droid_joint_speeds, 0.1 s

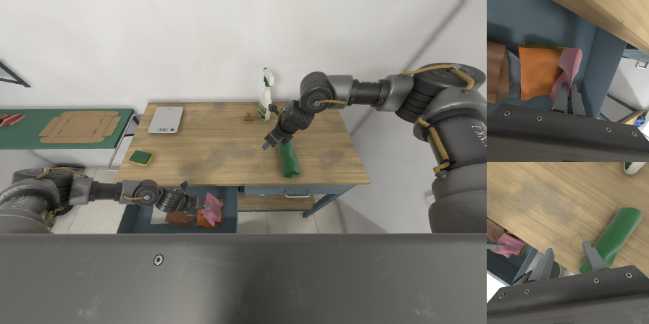R joints 86 27 -100 106 -62 -17 120, 535 -111 1036, 24 24 -94, 71 -70 0, 55. L joints 48 46 -109 108 -17 -22 124, 330 170 808, 10 -50 -86, -3 -86 50, 4. Torso joints 893. Base. Head 0 59. Camera 118 0 1573, 52 0 -86, 0 -100 0

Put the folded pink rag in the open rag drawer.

[0.00, 0.00, 0.00, 0.00, 0.00, 0.00, 0.00, 0.50, -0.09, 0.09, 0.01, -0.14, 0.14, 0.27, -0.17, 0.94, 0.000, 0.000, 0.000, 0.00, 0.00, 0.00]
